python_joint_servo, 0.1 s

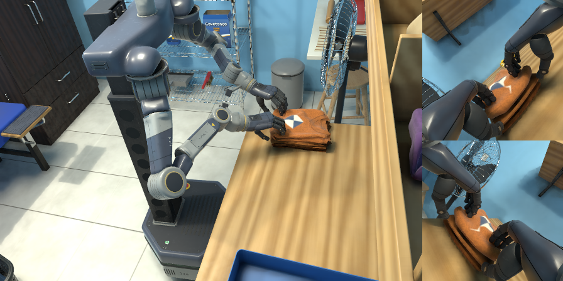R joints 67 45 -124 120 -20 -50 64, 435 -47 63, 45 17 -88, 80 37 48, 43, tips 15 17 124, 21 75 125, 4 75 125, -12 75 122, -28 77 110. L joints 74 49 -126 122 -19 -45 64, 434 76 63, 44 -17 -88, -80 37 -47, 42, tips 15 -18 124, 21 -75 125, 4 -75 125, -13 -74 121, -28 -77 109. Torso joints 555. Base. Camera 512 -1058 922, -23 72 -65, 97 20 -12
right.servo_j([1.168, 0.783, -2.161, 2.098, -0.353, -0.869, 1.115])
right.gripper.move(0.043)
right.move_thumb(0.015, 0.017, 0.124)
right.move_index(0.021, 0.075, 0.125)
right.move_middle(0.004, 0.075, 0.125)
right.move_ring(-0.012, 0.075, 0.122)
right.move_little(-0.028, 0.077, 0.110)
left.servo_j([1.285, 0.853, -2.203, 2.123, -0.323, -0.780, 1.113])
left.gripper.move(0.042)
left.move_thumb(0.015, -0.018, 0.124)
left.move_index(0.021, -0.075, 0.125)
left.move_middle(0.004, -0.075, 0.125)
left.move_ring(-0.013, -0.074, 0.121)
left.move_little(-0.028, -0.077, 0.109)
torso.move(0.555)
base.move(0.000, 0.000, 0.000)

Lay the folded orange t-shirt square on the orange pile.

right.servo_j([1.164, 0.789, -2.154, 2.105, -0.332, -0.875, 1.110])
right.gripper.move(0.040)
right.move_thumb(0.015, 0.019, 0.124)
left.servo_j([1.277, 0.860, -2.196, 2.129, -0.303, -0.791, 1.108])
left.gripper.move(0.040)
left.move_thumb(0.015, -0.019, 0.124)
left.move_ring(-0.013, -0.075, 0.121)
